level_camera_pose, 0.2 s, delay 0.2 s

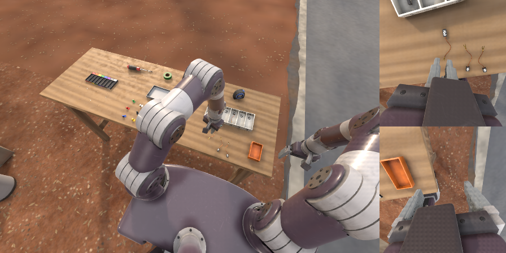R 484 722 242, 0 100 0, 93 0 -36, 94. L 118 766 425, 1 100 2, 74 1 -67, 15. Camera 839, 0 86 50, 100 0 0
R621681310500600500593500464094 L530691356501600502574501433015

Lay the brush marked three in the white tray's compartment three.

L528691351499600499571500430015
